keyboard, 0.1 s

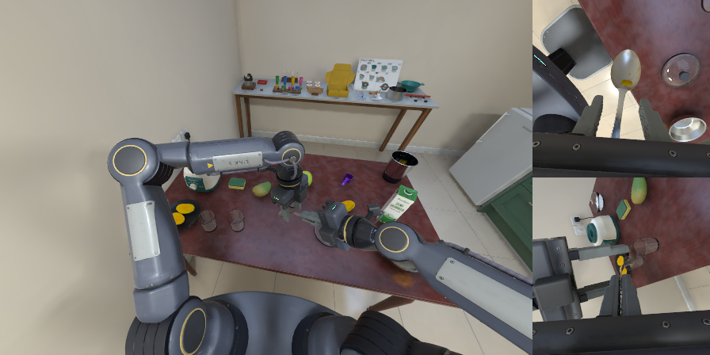R 114 437 270, -58 55 60, 41 83 -37, 2. L 80 471 307, 15 98 -13, 68 0 73, 45. Base. Head 6 46. Camera 1583, 0 72 70, 100 0 0

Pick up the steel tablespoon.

R> x2 L> a1 r5
